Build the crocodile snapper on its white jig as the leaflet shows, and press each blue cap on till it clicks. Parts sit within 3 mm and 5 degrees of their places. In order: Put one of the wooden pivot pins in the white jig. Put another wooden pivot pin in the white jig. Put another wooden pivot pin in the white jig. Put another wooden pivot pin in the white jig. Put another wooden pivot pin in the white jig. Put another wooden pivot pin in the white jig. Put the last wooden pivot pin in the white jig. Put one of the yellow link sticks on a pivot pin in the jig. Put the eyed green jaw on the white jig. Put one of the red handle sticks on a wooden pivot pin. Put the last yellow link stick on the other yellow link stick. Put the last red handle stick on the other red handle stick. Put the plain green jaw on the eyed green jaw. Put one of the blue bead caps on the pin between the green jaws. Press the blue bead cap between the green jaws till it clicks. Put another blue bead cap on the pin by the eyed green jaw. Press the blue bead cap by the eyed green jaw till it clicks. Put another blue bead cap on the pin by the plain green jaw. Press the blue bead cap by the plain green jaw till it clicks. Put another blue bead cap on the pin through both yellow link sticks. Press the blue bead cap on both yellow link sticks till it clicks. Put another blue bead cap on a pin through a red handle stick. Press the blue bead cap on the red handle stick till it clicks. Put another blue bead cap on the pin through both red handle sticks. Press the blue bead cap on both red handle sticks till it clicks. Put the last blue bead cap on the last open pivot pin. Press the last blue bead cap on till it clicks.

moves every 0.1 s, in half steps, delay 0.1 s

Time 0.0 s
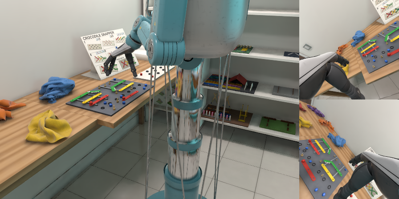C524 R487577603500600500403500525096t515488623i521606624m504606625e581513592 L471586506500600500597500475096t515512623i521394624m504394625e512543428

hold
Rm500498500
Ri498500500m500481499
Ri496500500m500456485
Ri495500500m501445462
Rm502460457
Ri498500500m502483470
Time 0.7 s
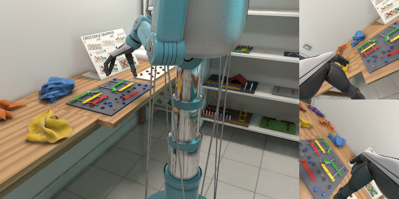C524 R487577603500600500403500525075t515488623i517605624m505552599e581513592 L471586506500600500597500475096t515512623i521394624m504394625e512543428

Rm501496488
Rm500499494
Rm500500495
L494498488
L488494470
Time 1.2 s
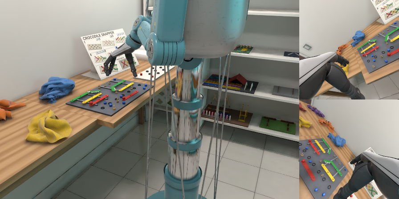C524 R487577603500600500403500525071t515488623i516605624m506543575e581513592 L471586505500600500597500475096t515512623i521394624m504394625e512543427

L477490448
L470488432
L463486419
L459484408e481486415
L458482402e478478410
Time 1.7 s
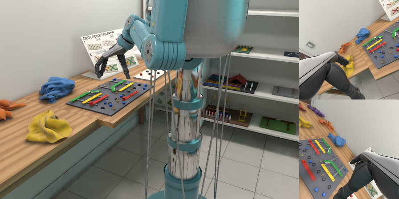C524 R487577603500600500403500525071t515488623i516605624m506543574e581513592 L463583487500600500597500475096t515512623i521394624m504394625e509541411

L457482401e479470408
L455482399e483464409
L455482399e483458409
L457482401e484450412
L457480401e484442412
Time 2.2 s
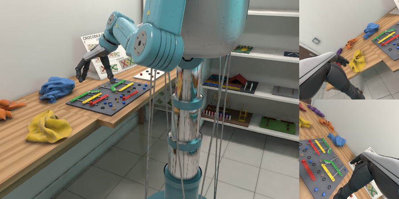C524 R487577603500600500403500525071t515488623i516605624m506543574e581513592 L451578461500600500597500475096t515512623i521394624m504394625e505531387

L455480399
L458482399
L458482399
L457482401
L454482401
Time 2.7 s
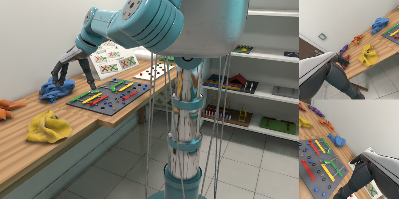C524 R487577603500600500403500525071t515488623i516605624m506543574e581513592 L441573437500600500597500475096t515512623i521394624m504394625e502516370

L457482401
L461482409
L465484420
L470488432
L477490446
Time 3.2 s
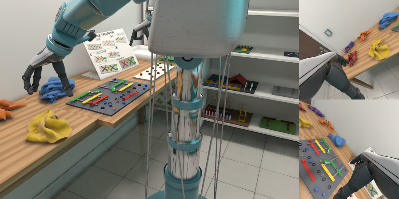C524 R487577603500600500403500525071t515488623i516605624m506543574e581513592 L430569412500600500597500474096t515512623i521394624m504394625e498490356

L485494465
hold
hold
hold
hold
L500500500
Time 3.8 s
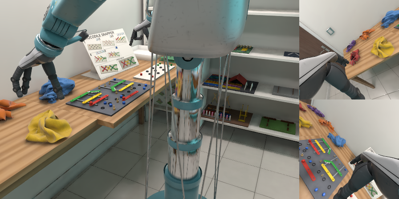C524 R487577603500600500403500525071t515488623i516605624m506543574e581513592 L428568407500600500597500475096t515512623i521394624m504394625e497486355

B499496502
B495487507
B490474514
B485462521
B482452526
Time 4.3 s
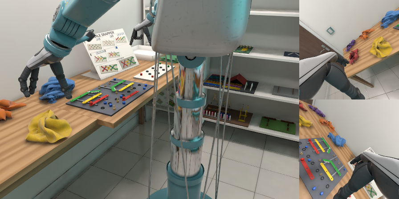C524 R488576607500600500402500522071t515488623i516605624m506543574e582513598 L435568410500600500597500478096t515512623i521394624m504394625e503486359

B480446529
B479443531
B479444531
B481448529
B484455525
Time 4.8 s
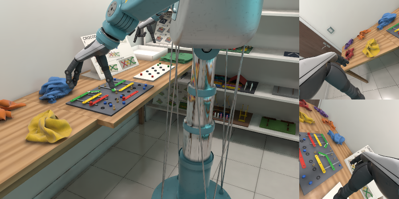C524 R492577630500600500400500510071t515488623i516605624m506543574e587513634 L464568428500600500599500490096t515512623i521394624m504394625e540486386

B487465519
B491476513
B496489506
hold
hold
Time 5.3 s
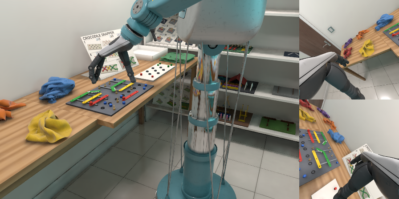C524 R493577638500600500400500506071t515488623i516605624m506543574e587513646 L473568435500600500600500494096t515512623i521394624m504394625e551486397

hold
hold
hold
hold
hold
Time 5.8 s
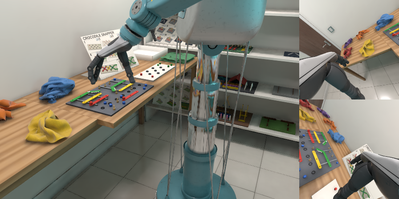C524 R493577638500600500400500506071t515488623i516605624m506543574e587513645 L473568435500600500600500494096t515512623i521394624m504394625e550486396

hold
hold
L502504501
Re500504503 L500508500e500510500
R500498500 L498512499e500514500
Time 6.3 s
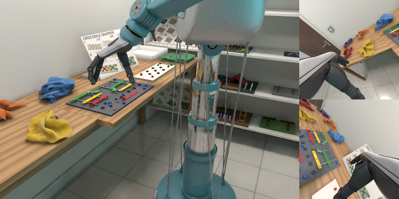C524 R492577638500600500400500506071t515488623i516605624m506543574e587513646 L473569435500600500600500494096t515512623i521394624m504394625e551487397

Re501510506 L500514500e500514500
Re502510504 L500516500e500516500
Re501512506 L500520500e500520500
Re501512508 L500524500e500524500
Re501516508 L500528500e500528500
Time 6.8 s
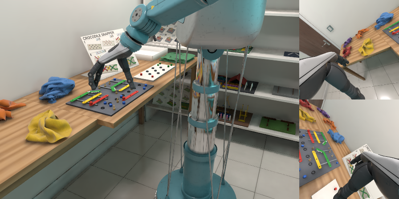C524 R493576638500600500400500506071t515488623i516605624m506543574e587516647 L473574435500600500600500494096t515512623i521394624m504394625e551492396

Re501518508 L500530500e500530500
Re501518508 L500532500e498532499
R500498500e501520511 L500534500e497534500
Re500522510 L500538500e497536500
Re500522510 L500540500e497538500
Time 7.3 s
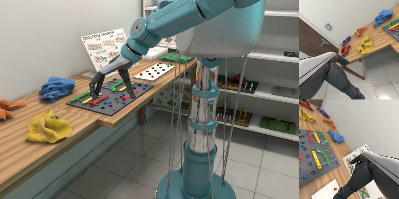C524 R493576638500600500400500506071t515488623i516606624m506543574e588521649 L473583435500600500600500494096t515512623i521394624m504394625e550501396

Re500524510 L500542500e497538500
Re500526510 L500544500e497542500
Re498528509 L500544500e497542500
Re498528509 L500546500e497542500
Re498530506 L500546500e497544500
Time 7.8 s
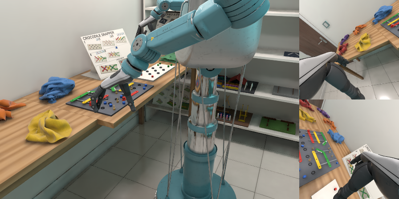C524 R493576638500600500400500506071t515488623i516606624m506543574e588528652 L473594435500600500600500494096t515512623i521394624m504394625e550511396

Re498530506 L500548500e499546502
Re497530507 L500548500e499546502
Re495532506 L500548500e497546500
Re495534506 L500548500e497544500
Re493534505 L500546500e496540499
